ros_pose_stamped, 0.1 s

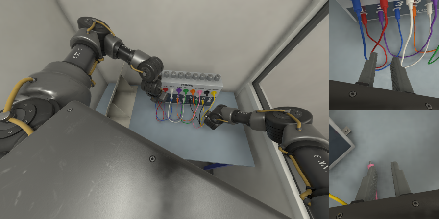R 620 -112 899, 70 -16 -70, -22 -98 0, 25. L 465 250 1051, 35 0 -94, 0 -100 0, 25. Base. Head 28 58. Camera 111 32 1609, 46 25 -85, 47 -88 0
right_pose: {position: {x: 0.6200, y: -0.1121, z: 0.8993}, orientation: {x: 0.916, y: -0.102, z: 0.386, w: 0.043}}
right_gripper: {position: 0.0254}
left_pose: {position: {x: 0.4653, y: 0.2496, z: 1.0513}, orientation: {x: -0.984, y: -0.001, z: -0.177, w: 0.001}}
left_gripper: {position: 0.0247}
base: {forward: 0.0000, left: 0.0000, turn_left: 0.000}
head: {pan: 0.489, tilt: 1.018}

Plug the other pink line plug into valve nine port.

right_pose: {position: {x: 0.6257, y: -0.0990, z: 0.8971}, orientation: {x: 0.916, y: -0.098, z: 0.386, w: 0.042}}
right_gripper: {position: 0.0214}
left_pose: {position: {x: 0.4653, y: 0.2498, z: 1.0513}, orientation: {x: -0.984, y: -0.001, z: -0.177, w: 0.001}}
base: {forward: 0.0001, left: 0.0000, turn_left: 0.000}
head: {pan: 0.489, tilt: 1.015}
